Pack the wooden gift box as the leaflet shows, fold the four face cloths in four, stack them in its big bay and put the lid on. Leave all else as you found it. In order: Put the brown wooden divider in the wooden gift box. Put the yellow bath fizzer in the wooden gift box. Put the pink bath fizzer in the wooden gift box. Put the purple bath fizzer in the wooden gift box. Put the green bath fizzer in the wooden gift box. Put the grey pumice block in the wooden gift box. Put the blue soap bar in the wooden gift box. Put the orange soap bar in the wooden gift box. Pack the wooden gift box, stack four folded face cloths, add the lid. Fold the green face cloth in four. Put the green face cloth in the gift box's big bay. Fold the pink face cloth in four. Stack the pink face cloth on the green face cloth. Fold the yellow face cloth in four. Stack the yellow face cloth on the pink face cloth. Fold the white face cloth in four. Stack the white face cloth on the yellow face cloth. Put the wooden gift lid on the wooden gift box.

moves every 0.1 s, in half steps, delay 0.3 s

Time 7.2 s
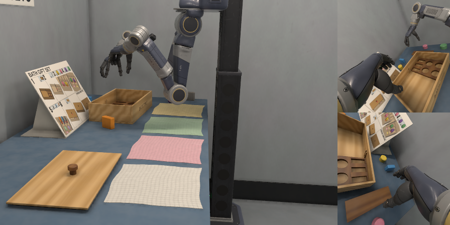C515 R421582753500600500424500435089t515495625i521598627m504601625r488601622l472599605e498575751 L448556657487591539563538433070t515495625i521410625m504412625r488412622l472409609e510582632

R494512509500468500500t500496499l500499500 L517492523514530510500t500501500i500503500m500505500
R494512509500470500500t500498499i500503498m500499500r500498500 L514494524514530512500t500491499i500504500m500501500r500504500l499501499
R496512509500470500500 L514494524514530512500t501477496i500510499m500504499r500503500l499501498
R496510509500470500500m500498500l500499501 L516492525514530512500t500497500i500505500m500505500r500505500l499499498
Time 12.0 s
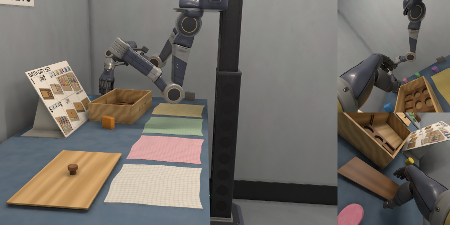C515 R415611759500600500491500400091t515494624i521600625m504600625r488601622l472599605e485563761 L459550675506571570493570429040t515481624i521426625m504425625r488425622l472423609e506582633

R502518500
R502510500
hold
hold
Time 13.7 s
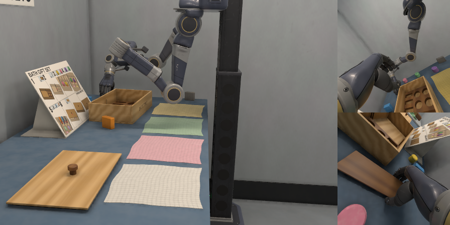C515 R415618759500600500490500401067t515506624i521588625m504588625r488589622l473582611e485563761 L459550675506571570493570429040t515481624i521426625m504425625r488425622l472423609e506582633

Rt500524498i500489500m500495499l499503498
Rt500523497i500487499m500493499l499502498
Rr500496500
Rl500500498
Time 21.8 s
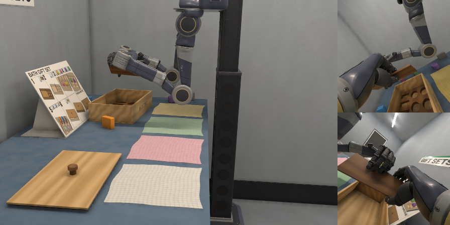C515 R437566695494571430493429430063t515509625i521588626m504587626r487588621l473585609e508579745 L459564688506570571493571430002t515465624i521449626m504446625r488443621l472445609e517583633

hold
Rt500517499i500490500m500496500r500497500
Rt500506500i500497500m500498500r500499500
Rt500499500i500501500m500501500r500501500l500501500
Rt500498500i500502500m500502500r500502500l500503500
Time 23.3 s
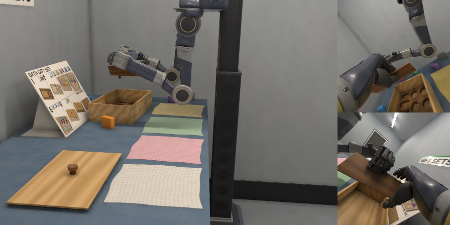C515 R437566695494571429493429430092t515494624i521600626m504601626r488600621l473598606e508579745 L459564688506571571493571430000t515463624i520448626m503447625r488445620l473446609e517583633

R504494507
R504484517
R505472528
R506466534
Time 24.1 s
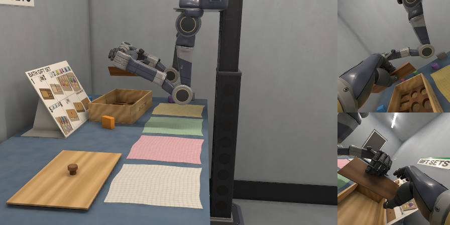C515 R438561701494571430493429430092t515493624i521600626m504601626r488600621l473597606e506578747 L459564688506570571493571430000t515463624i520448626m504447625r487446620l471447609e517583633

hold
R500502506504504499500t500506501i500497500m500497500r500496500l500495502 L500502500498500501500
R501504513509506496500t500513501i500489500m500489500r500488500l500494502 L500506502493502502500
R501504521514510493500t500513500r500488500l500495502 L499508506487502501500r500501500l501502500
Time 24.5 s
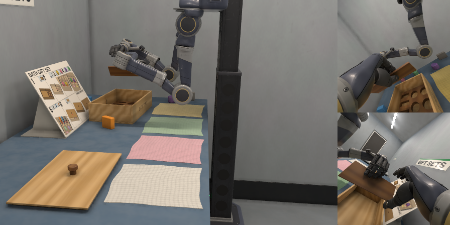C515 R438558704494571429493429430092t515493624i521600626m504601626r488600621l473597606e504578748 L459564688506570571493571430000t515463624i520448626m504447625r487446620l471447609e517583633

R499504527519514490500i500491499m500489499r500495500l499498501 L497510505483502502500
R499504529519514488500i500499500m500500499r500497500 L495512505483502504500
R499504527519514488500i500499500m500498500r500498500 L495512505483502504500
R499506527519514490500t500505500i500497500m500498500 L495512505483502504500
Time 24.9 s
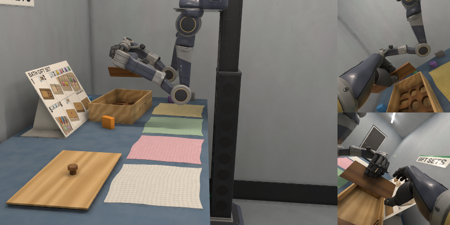C515 R438558707493575435488434426072t515504625i521591626m504592626r488590621l474589609e504578749 L459565689506574567492567426000t515463624i520448626m504447625r487446621l472447609e515583633

R499506529519514490500t500512500i500492500m500495500 L495512505483502504500
R499506529521514491500t500502500i500499500m500499500 L496512507483504502500
R497504528521514491500t500495500m501500500 L496512507483504502500
R497506526519514490500m500501500 L495512505483502504500
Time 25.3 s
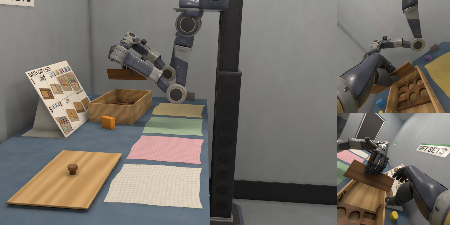C515 R437560713493585447474447419065t515508624i521588626m504588625r488587621l473589609e503577751 L457568690505583556489556418000t515463624i520448626m504447624r487447621l472448609e511582634

R500508525519514490500 L495512505483502504500
R499512520518516492500 L497512505483502504500
R498518516516518494500 L497512505483502504500i499520491m501505498r501502500
R499520512516520494500 L497512505483502504500
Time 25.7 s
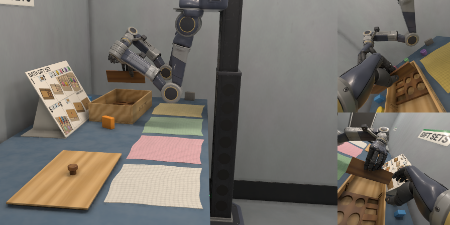C515 R436561720495592461462462416063t515509624i521586626m504586625r488587621l472589609e501575753 L456571691505589544486545412000t515463624i520448626m504447624r487447621l472448609e506581634

R498522510516520494500 L495512505483502504500
R498522510516520496500 L497514505483502504500
R497522512516520496500 L499518504483502502500
R497522512516520496500 L499522504485502502500
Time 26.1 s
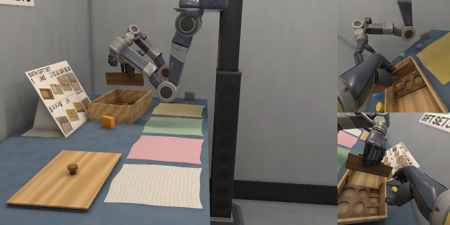C515 R436565725496597474448476418064t515507624i521586626m504587625r488587621l472589609e501575754 L454574692504595532484532407000t516463624i521448626m505447625r488447621l472448609e502580635

R497522512516520496500 L501524502484502504500
R497522512516520496500 L503526503483504504500
R498522510516520496500 L503526503484504504500
R498518508513516497500 L501522502487502503500
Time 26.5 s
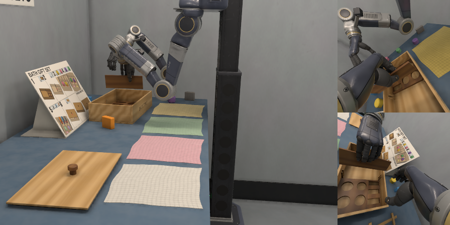C515 R434570728497599486435488425064t515507624i521586626m504587625r488587621l472589609e504577753 L453578692502598519482519404000t516463624i521448626m505447625r488447621l472448609e499579636

R500512506511512499500 L502516500491500502500
R501506504 L502508499496500501500
hold
R502502500500500500500
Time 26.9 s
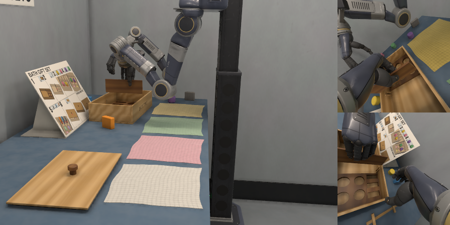C515 R433574731499600498425498434064t515507624i521586626m504587625r488587621l472589609e505577752 L453583692500600507479507402000t516463624i521448626m505447625r488447621l472448609e498579636

hold
Lt502473488r500502499l501502499
R502500499 L502502500
hold
hold
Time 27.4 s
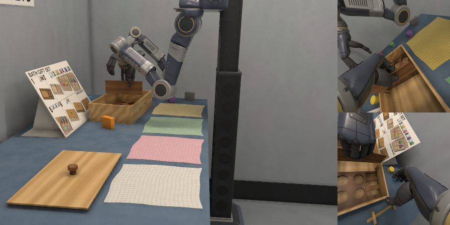C515 R433575732499600500423500436064t515507624i521586626m504587625r488587621l472589609e506578752 L453584692500600505479505402000t516463624i521448626m505447625r488447621l472448609e498579636

hold
L500502498
L500506498500502502500
L500508498
L500512500500502502500
L502516500
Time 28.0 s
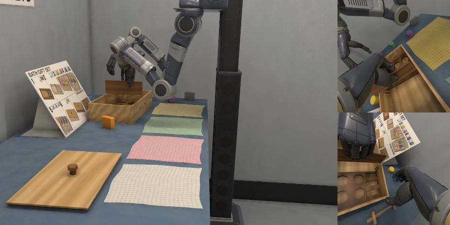C515 R433575731499600500423500436064t515507624i521586626m504587625r488587621l472589609e506578752 L453584692500600505479505402000t516463624i521448626m505448625r488448621l473449609e498579636

L502518499
L502520499
L502520499
L502518500
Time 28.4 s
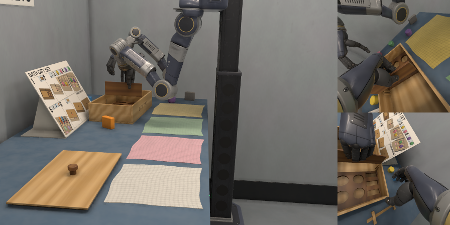C515 R433575731499600500423500436064t515507624i521586626m504587625r488587621l472589609e506578752 L453587692499600505478505403000t516463624i521448626m505448625r488448621l473449609e499580636

L502514500
L502510499
L502506499
Lm500504498r500502499l501500500
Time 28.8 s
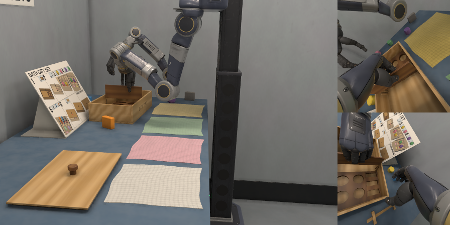C515 R433575731499600500423500436064t515507624i521586626m504587625r488587621l472589609e506578752 L453591692499600505478505403000t516463624i521448626m505448625r488448621l473449609e501580635

hold
hold
hold
hold
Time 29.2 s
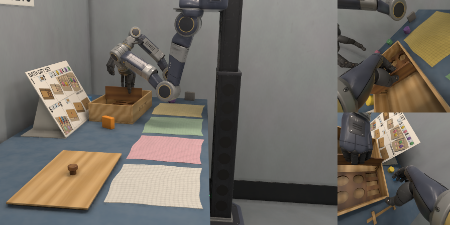C515 R433575731499600500423500436064t515507624i521586626m504587625r488587621l472589609e506578752 L453592692499600505478505403000t516463624i521448626m505448625r488448621l473448609e502580635

L500502500
L500504500500502500500
hold
L502506500
L502508500
L502508499
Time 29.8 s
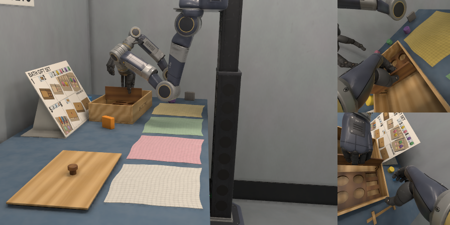C515 R433575731499600500423500436064t515507624i521586626m504587625r488587621l472589609e506578752 L453593692499600505477505403000t516463624i521448626m505448625r488448621l473448609e502580635

L502508499
L500510500
L500510500
L500510500l499500500
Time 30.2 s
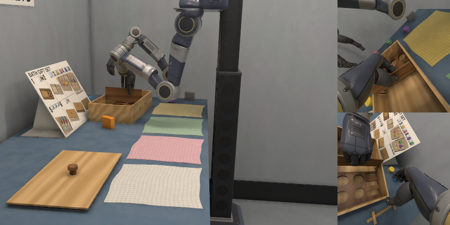C515 R433575731499600500423500436064t515507624i521586626m504587625r488587621l472589609e506578752 L453594692499600505477505403000t516463624i521448626m505448625r488448621l473448609e502581635

L498510500
L498508500
L498506500
hold
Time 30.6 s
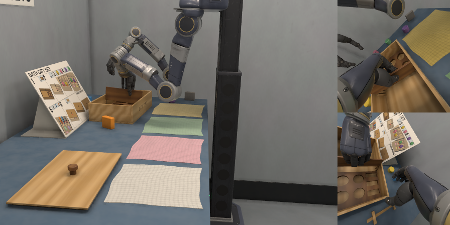C515 R433575731499600500423500436064t515507624i521586626m504587625r488587621l472589609e506578752 L453596692499600505477505403000t516463624i521448626m505448625r488448620l473448609e503581635

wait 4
L498504501499500498500
L498502500
L498500500500498498500
L498496500501498496500
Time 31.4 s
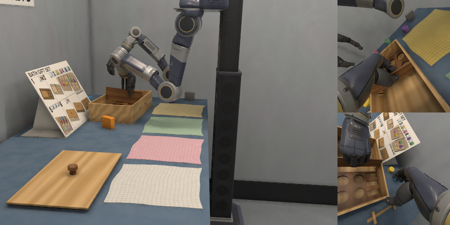C515 R433575731499600500423500436064t515507624i521586626m504587625r488587621l472589609e506578752 L453596692499600505477505403000t516463624i521448626m505448625r488448620l472448609e504581635

L498494500
L498494500500500498500t501473488m500503499l501501500
L500492500500500498500
L500494498499498496500
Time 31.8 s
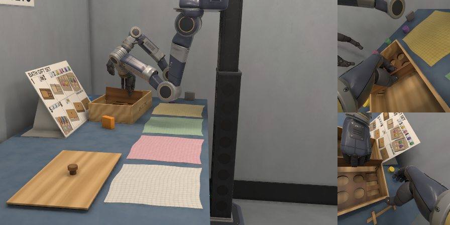C515 R433575731499600500423500436064t515507624i521586626m504587625r488587621l472589609e506578752 L453596692501600505477505403000t516463624i521448626m505448625r488448621l472448609e503581635

L502494499
hold
L502498500
hold
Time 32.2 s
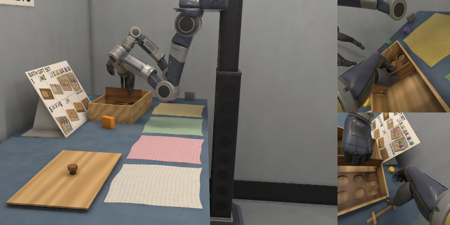C515 R433575732499600500423500436064t515507624i521586626m504587625r488587621l472589609e505578752 L453594692503600505478505403000t516463624i521448626m504447625r488448621l473448609e501580635

hold
hold
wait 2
L502502499
L502504500501500502500
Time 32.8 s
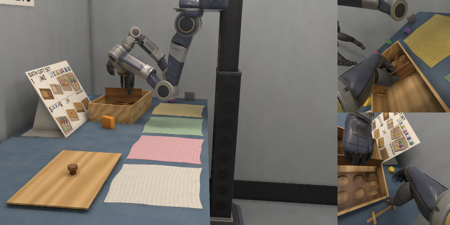C515 R433575731499600500423500436064t515507624i521586626m504587625r488587621l472589609e505578752 L453593692504600504478505403000t516463624i521448626m504447625r488448621l473448609e501580635

L500506500
L500506500
L502508500500500502500
L502508500
L502508499m500504498r500503498l501502499
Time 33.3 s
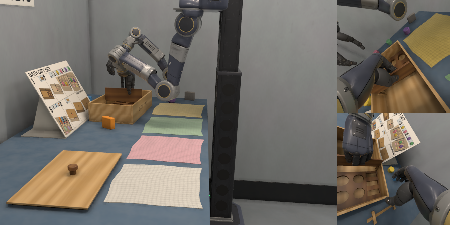C515 R433575731499600500423500436064t515507624i521586626m504587625r488587621l472589609e506578752 L452594692503600505478506403000t516463624i521448626m504447625r488448621l473448610e501580635

L502510499
L502510499501500502500
L502508500
L502506500
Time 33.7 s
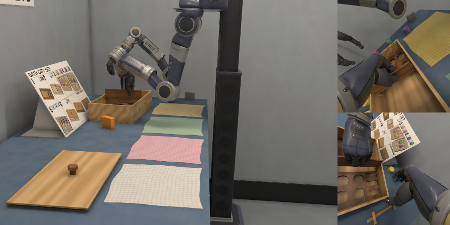C515 R433575731499600500423500436064t515507624i521586626m504587625r488587621l472589609e506578752 L453596692502600505478505403000t516463624i521448626m504447625r488448620l473448609e502580635

hold
hold
hold
hold
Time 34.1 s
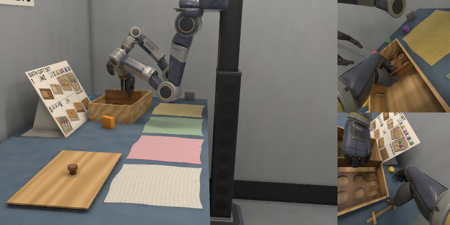C515 R433575731499600500423500436064t515507624i521586626m504587625r488587621l472589609e506578752 L453597692501600505478505403000t516463624i521448626m504447625r487448620l473448609e503581635

hold
L502506500
L502510500t501473488r501502499l500501500
L502514499
L502516499
L502516500
L502516500
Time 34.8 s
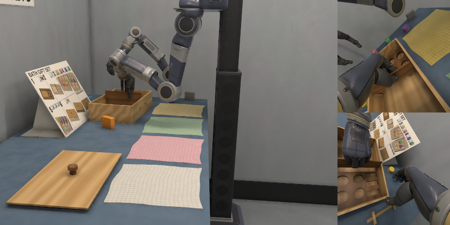C515 R433575731499600500423500436064t515507624i521586626m504587625r488587621l472589609e506578752 L453599692502600505478505403000t516463624i521448626m504447625r488448620l473448609e504581635

L502518499
L502518499
L502518500
L502516500
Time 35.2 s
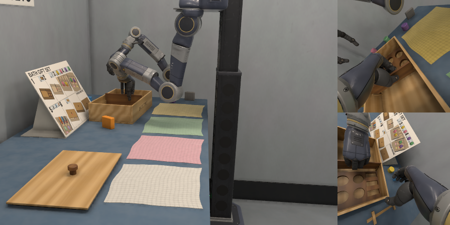C515 R433575731499600500423500436064t515507624i521586626m504587625r488587621l472589609e506578752 L453602692502600505478505403000t516463624i521448626m504447625r488448620l473448609e505581634

L502514500
L500510498
Lr500501499l501502499
L502502500
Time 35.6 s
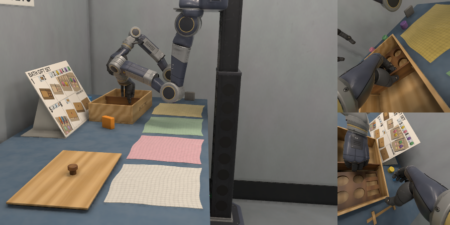C515 R433575731499600500423500436064t515507624i521586626m504587625r488587621l472589609e506578752 L453606692502600505478505403000t516463624i521448626m504447625r488448620l473448609e507582634

hold
hold
hold
hold
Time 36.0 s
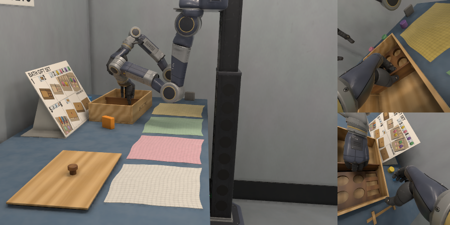C515 R433575731499600500423500436064t515507624i521586626m504587625r488587621l472589609e506578752 L453607692502600505478506403000t516463624i521448626m504447625r488447620l473449609e507582634

L502502499
L502504499
L502504500
L502504500
hold
Lr500501500
hold
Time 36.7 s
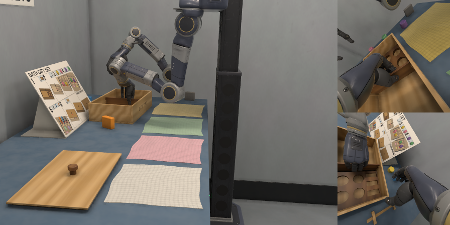C515 R433575731499600500423500436064t515507624i521586626m504587625r488587621l472589609e506578752 L453607692501600505478506403000t516463624i521448626m504447625r488447620l473449609e507582634

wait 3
Lt500486495i499510496m500502499l500501500
Lt500499500i500501500m500501500r501500500l500501500
Lt500501500i500499500m500498500r500498500l500499500
Lt500502500i500497500m500497500r500497500l500498500
Lt500503500i500495501m500495500r499495500l500497500
Lt500507499i500485500m500492500r500491501l499489500
Lt500514499i500479499m500487500r500490501l500487500
Lt499509500i499485499r500489501l500488500
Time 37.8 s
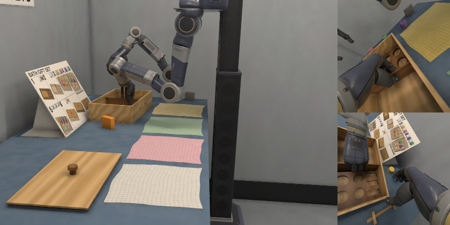C515 R433575732499600500423500436064t515507624i521586626m504587625r488587621l472589609e506578752 L453607692501600505478506403005t516466625i521448626m504445625r488445620l473447609e507582634

Lt499504500i500493498m500493500l500491500
Lt500499500i500500499l500493500
Lt500498500r500498500l500496500
Li500501500
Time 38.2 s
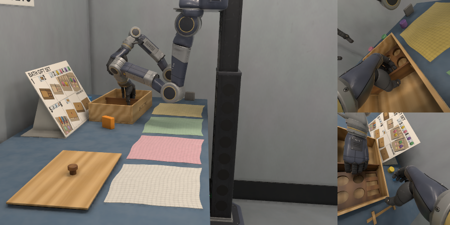C515 R433575731499600500423500436064t515507624i521586626m504587625r488587621l472589609e506578752 L453608692501600505478506403032t515478624i521429626m504432625r488433621l473433609e507582634

hold
hold
R488504491500508498500 L502492499
R471508482499516496500 L502482499
R456510472498524493500 L500470500
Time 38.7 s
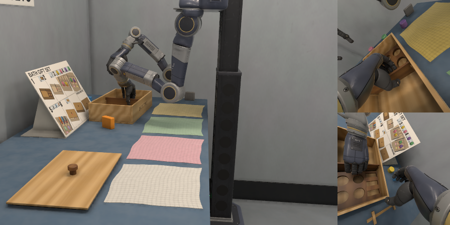C515 R433575731499600500423500436064t515507624i521586626m504587625r488587621l472589609e506578752 L453607692501600505478506403030t515476624i521430625m504431625r488430621l473428609e507582634

R443512465498530491500 L500460500
R437512463500532492500 L500456498
R437512463500534492500 L501456494
R437512463498534493500 L501454480498496500500
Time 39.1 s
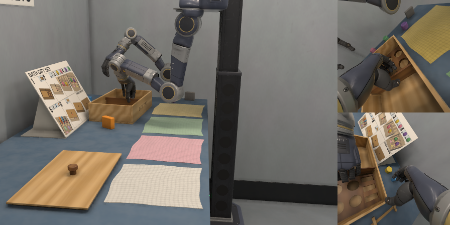C515 R424577726505600499413504450064t515507624i521586626m504587625r488587621l472589609e499575751 L453601692501600505478506403030t515476624i521431625m504431625r488430621l473428609e505581634

R437512463498534493500 L499452463496492501500
R439514464498534491500 L500452452496492501500
R443516465498532493500 L500452451496492501500
R454526470499528496500 L500454451494492500500
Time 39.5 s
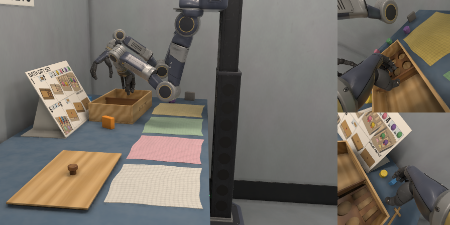C515 R411579719511599496405509471064t515507624i521586626m504587625r488587621l472589609e492572748 L452592689501600504480505402030t515476624i521431625m504431625r488430621l473428609e502581635

R467538477500524498500e486492488 L500458452496492501500e473492477
R474548481500522500500 L497464446498494500500e471490443
R478556480500522502500 L495470437498496500500e472484423
R480560480500522502500 L495474433498496500500e479480420
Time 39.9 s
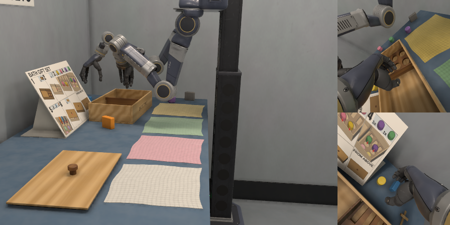C515 R400584711515599493401515493064t515507624i521586626m504587625r488587621l472589609e483566743 L452581678500600501486501401030t515476624i521431625m504431625r488430621l473428609e499580634

R482560481500520502500 L495476431e487478422
R486552484500516500500 L496480441500498498500e492480436
R488540489500512500500 L499486456500498498500e495484453
R493522494500508502500 L500492475500498500500e499490473
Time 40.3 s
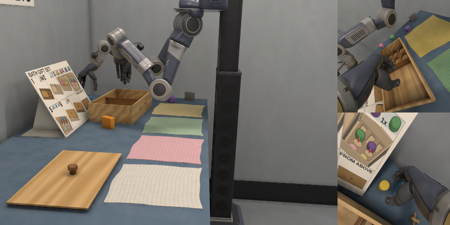C515 R394596707514599490401515509064t515507624i521586626m504587625r488587621l472589609e482566740 L451574664500600500490500401030t515476624i521431625m504431625r488430621l473428609e494577619

hold
L502500500
R502500500
hold
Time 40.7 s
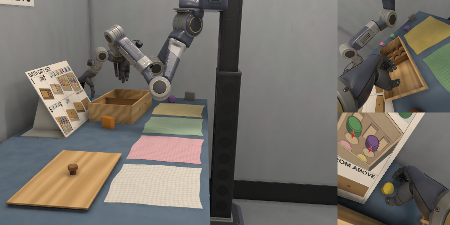C515 R392604705513599489403514517064t515507624i521586626m504587625r488587621l472589609e482566738 L450571656500600500491500400030t515476624i521431625m504431625r488430621l473428609e493573608

hold
R502508500
R502516500
R504524501
R504528501502500500500
R502532500
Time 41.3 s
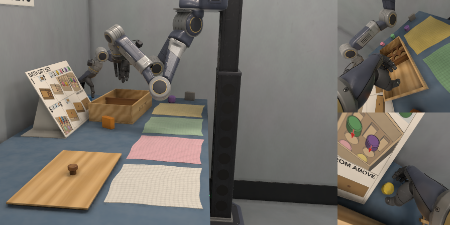C515 R392604705512599489402514517064t515507624i521586626m504587625r488587621l472589609e482566738 L450571656500600500491500400030t515476624i521431625m504431625r488430621l473428609e493573608

R502532500
R502526500
R504518501
R502508500
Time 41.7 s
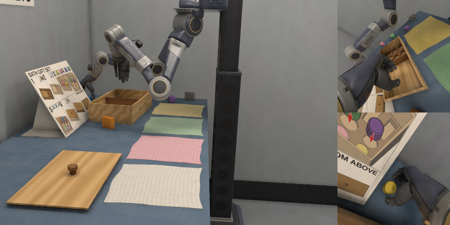C515 R392610705513599490402514517064t515507624i521586626m504587625r488587621l472589609e483567738 L450571656500600500491500400030t515476624i521431625m504431625r488430621l473428609e493573608

R502504500
hold
hold
hold
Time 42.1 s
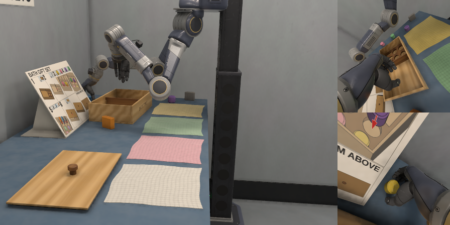C515 R392614705512599490402514517064t515507624i521586626m504587625r488587621l472589609e484567737 L450571656500600500491500400030t515476624i521431625m504431625r488430621l473428609e493573608

Rt500505500i500496500m500495500r500495500l500497500
hold
Rt500505500i500496500m500495500r500495500l500497500
Rt500504500i500495500m500495500r500495500l500496500
Rt500504500i500495500m500495500r500495500l500496500
Rt500504500i500495500m500495500r500495500l500496500
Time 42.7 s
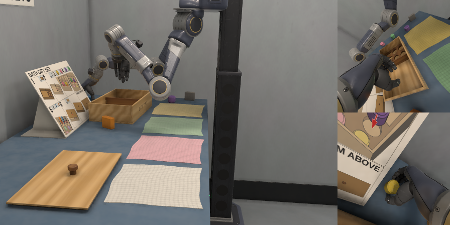C515 R392614705512599490402514517057t515511624i521583626m504582625r488583621l473586609e484567737 L450571656500600500491500400030t515476624i521431625m504431625r488430621l473428609e493573608

Rt500504500i500495500m500495500r500495500l500497500
Rt500504500i500495500m500495500r500495500l500497500
Rt500504500i500494500m500495500r500495500l500496500
Rt500499500i500498500m500498500r500495500
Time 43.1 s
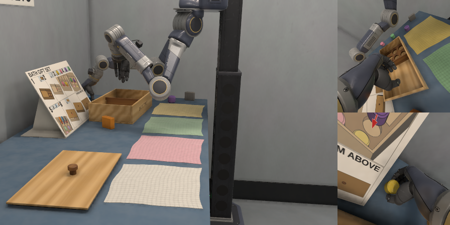C515 R392614705512599490402514517047t515515624i521577626m504577625r488577622l473581609e484567737 L450571656500600500491500400030t515476624i521431625m504431625r488430621l473428609e493573608

Rt500506499i500497499r500496500l500492500
Rt501513498i500495499m500498499
Rt501519496i500492498m500496498
Rt501517497
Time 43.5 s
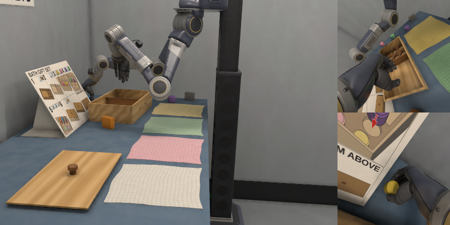C515 R392614705512599490402514517042t515516625i521574626m504573626r488571622l473577609e484567737 L450571656500600500491500400030t515476624i521431625m504431625r488430621l473428609e493573608

Rt501514498i500491499m501494499r500498500l500498500
Rt500510499i499492499
hold
Rt501511498m500495499
